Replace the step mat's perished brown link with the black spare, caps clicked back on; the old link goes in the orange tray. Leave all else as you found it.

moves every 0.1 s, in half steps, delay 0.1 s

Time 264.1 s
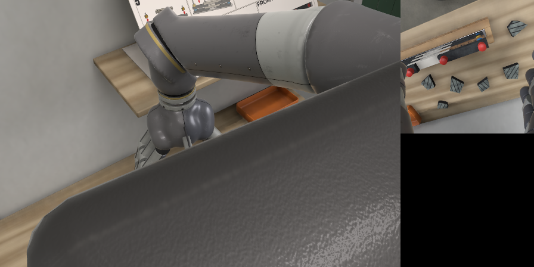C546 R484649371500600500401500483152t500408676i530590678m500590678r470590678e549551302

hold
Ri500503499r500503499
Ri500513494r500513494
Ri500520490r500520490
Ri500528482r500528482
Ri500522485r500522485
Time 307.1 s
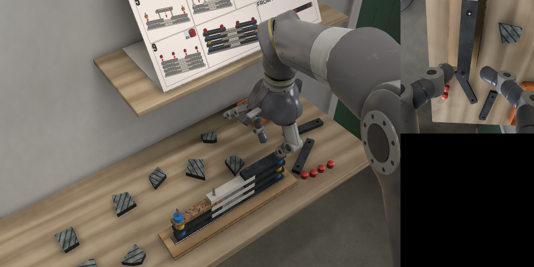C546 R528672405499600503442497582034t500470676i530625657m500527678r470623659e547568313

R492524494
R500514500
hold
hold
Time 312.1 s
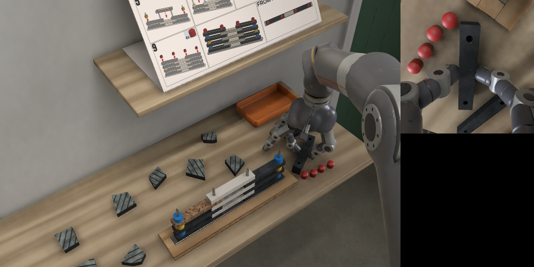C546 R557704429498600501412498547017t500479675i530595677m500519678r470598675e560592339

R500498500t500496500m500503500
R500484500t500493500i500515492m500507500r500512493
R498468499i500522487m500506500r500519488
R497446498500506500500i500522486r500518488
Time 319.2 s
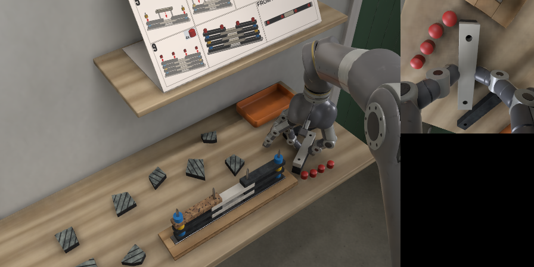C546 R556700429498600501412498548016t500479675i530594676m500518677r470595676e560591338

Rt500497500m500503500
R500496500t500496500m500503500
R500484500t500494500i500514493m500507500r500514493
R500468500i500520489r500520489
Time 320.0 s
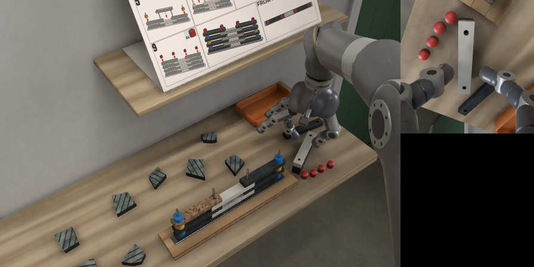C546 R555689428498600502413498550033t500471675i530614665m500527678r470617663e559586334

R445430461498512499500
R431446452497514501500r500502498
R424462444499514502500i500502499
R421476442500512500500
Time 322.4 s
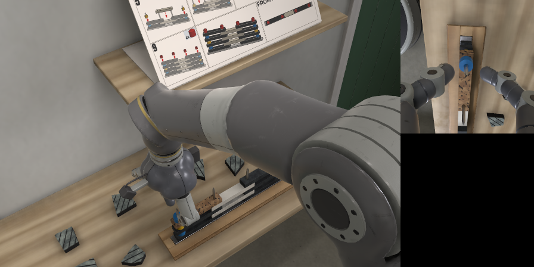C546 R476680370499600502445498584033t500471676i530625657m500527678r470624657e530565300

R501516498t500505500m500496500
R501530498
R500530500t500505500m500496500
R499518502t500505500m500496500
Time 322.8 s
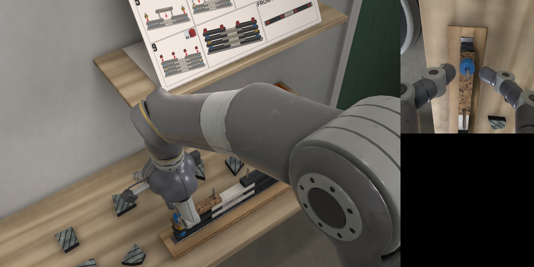C546 R476683370499600502445498584027t500474676i530625657m500525678r470624657e529566301

R500508500t500504500m500496500
Rm500496500
Rt500503499i500499501m500496499r500499501
Rt500509496i500496504m500487495r500496504
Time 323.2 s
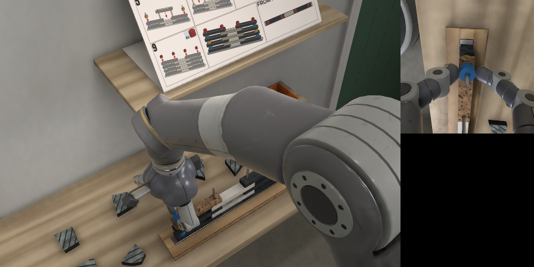C546 R476686370499600502445498584019t500478676i530625657m500520678r470624657e528567302

Rt500515494i500493506m500478491r500493506
R502498501t500515494i500491507m500478491r500492506
R502490501t500516494i500490507m500477490r500492506
R500482500t500516494i500493505r500492506
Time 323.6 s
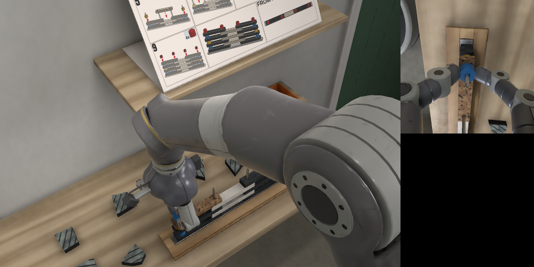C546 R476686370499600502445498584015t500480675i530614666m500518677r470617663e528566301

R500466500r500492505
R500454500t500515494i500501499m500478491r500492505
R500456500m500479491r500492505
R500466500i500503498r500492505
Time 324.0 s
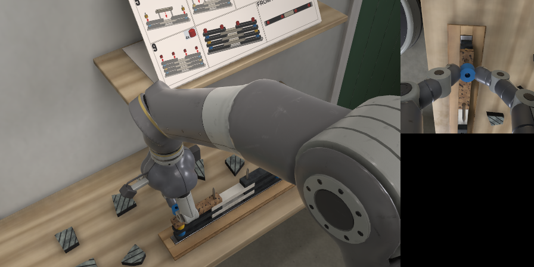C546 R476678370499600502445498584015t500480675i530605672m500518677r470608669e530565299

R500482500t500514495r500492505
Ri500504497m500480492r500491504
hold
Rr500495502
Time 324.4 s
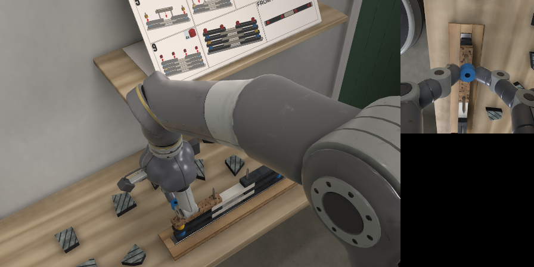C546 R476674370499600502445498584015t500480675i530604673m500518677r470597675e531564298

R502496501t500513495
R507480504500498500500m500481492
R518462512500496500500t500512496
R545462530500492500500m500482493
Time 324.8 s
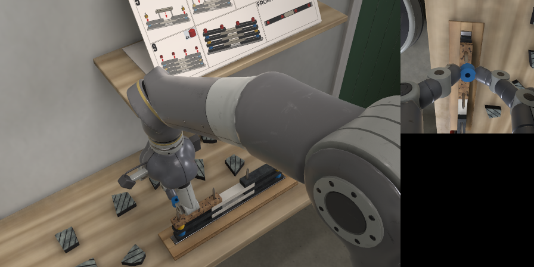C546 R477671371499600502444498583015t500480675i530602674m500519677r470594676e532563297

R569474548500488500500
R583488560497488501500
R588496563498488499500
R588500563500488500500t500511496m500484494
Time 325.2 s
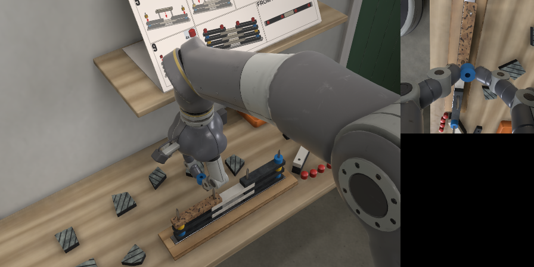C546 R492666382499600501437498578015t500480675i530602674m500519677r470594676e537562299

R586500562500486500500
R586500562501486498500t500510496m500485494
R586500562501488498500
R587500561500488500500
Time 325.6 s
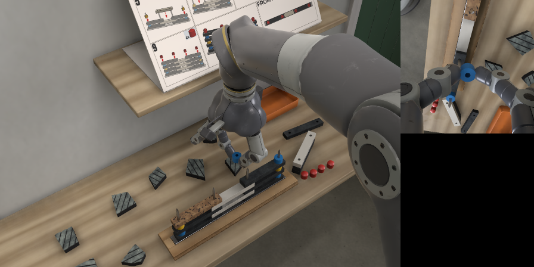C546 R512666396499600501429498571015t500480675i530602674m500519677r470594676e542565306

R587502561500488500500
R586504562502488501500
R586508562503488499500
R585516559501488498500
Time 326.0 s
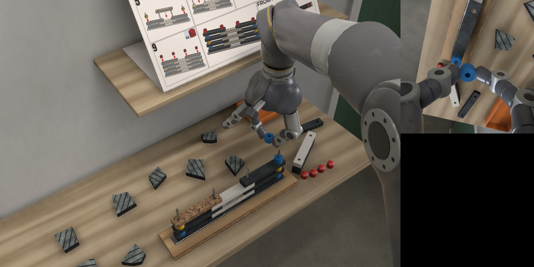C546 R531667410498600501423498563015t500480675i530602674m500519677r470594676e548569315

R581526559500486500500
R576542556500486500500
R572558551501488498500
R555576539503488499500
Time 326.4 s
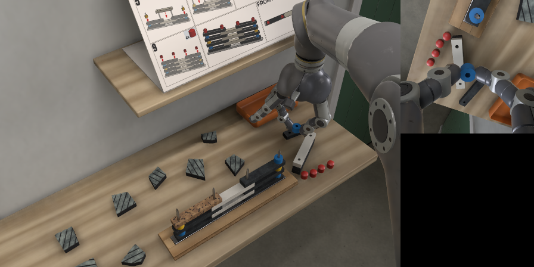C546 R549675423498600500416499555015t500480675i530602674m500519677r470594676e555578326

R539586528503488499500
R521580516503490499500
R507564507
R500538500503498499500
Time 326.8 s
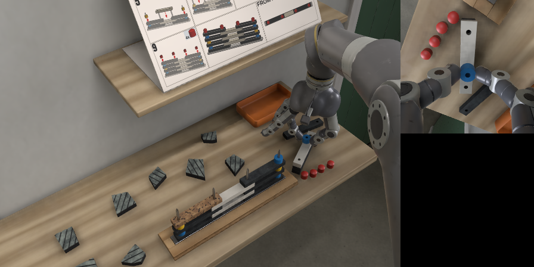C546 R557692428498600500412498548015t500480675i530602674m500519677r470594676e559587335

R498518499
R498506499
R498502499500500500500
hold
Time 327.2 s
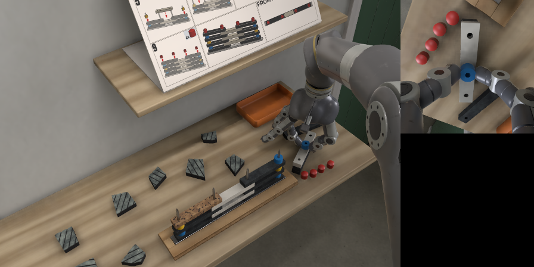C546 R557696428499600501412498548015t500480675i530602674m500519677r470594676e560589336

hold
R500500500t500507498i500505497m500488496
Rt500502499i500502499m500496499
R500502500t500499500i500501500m500501500
Rt500498500m500502500
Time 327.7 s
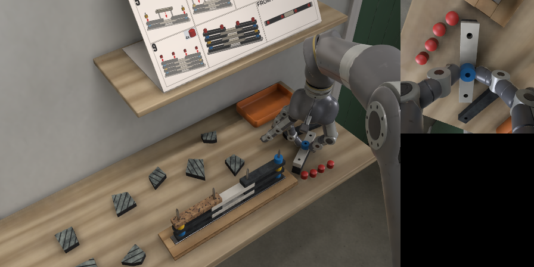C546 R557696428499600501412498547017t500479676i530603673m500519678r470594676e560589336

R500500500t500497500m500503500
R500494500t500496500i500499501m500504500
R500482500t500487500i500511493m500512500r500514493
R500468500t500480500i500512492m500519500r500517491
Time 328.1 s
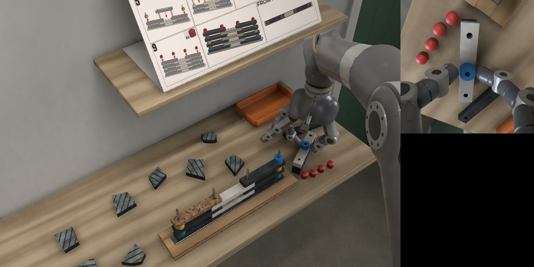C546 R557696428499600501412498547024t500476676i530603673m500523678r470595676e560589336

R498456499501510503500t500474500i500517488m500525500r500517490
R498448496498522506500t500471500m500528500r500516489
R494442494497528508500t500470500i500505496m500528500r500514490
R489442491499532509500t500469500i500505496m500528500r500511492
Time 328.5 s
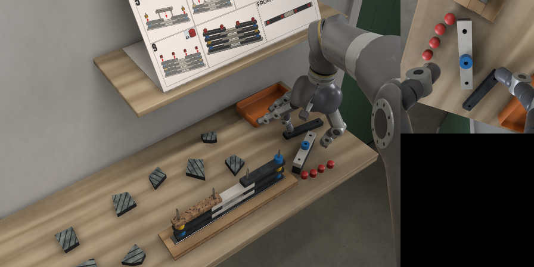C546 R556685428496600501418496557080t500448676i530618663m500552678r470616664e560585334

R481444485500536507500t500474500i500505496m500525500
R476448479500536507500r500502498
R466458475499534509500t500490499i500504496
R461466469499534509500t500495499i500503497r500502498
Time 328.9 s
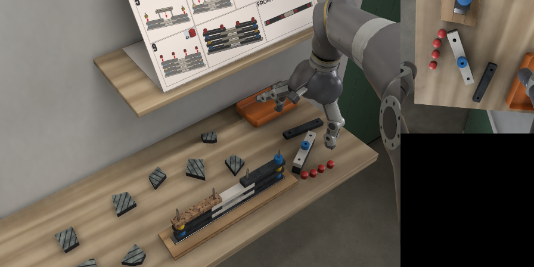C546 R551673424490599504437491577137t500420677i530622659m500580679r470623659e559579327

R456476466499534509500r500503497
R452484463499534509500
R451492462499534509500t500499500
R451496462499534509500
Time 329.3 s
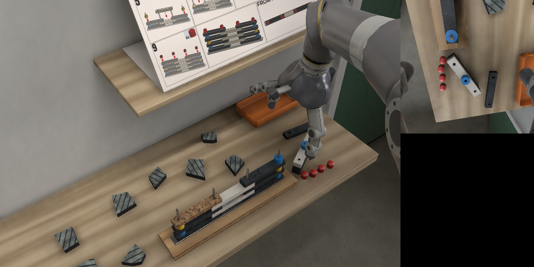C546 R541668416485599507461488591141t500417676i530625657m500581679r470622659e556571319

R451498462499534509500r500504496e477476463
R451500462499534509500
R449500461499534509500
R451500462499536509500
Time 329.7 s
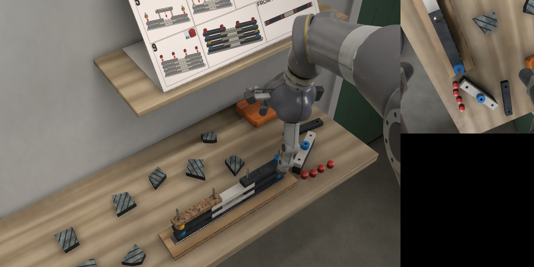C546 R529668408480597511488486598141t500417676i530625657m500581679r470622659e551565310

R451500462499534509500
R449500461500534507500
R451500462500534507500
R451500462499534509500
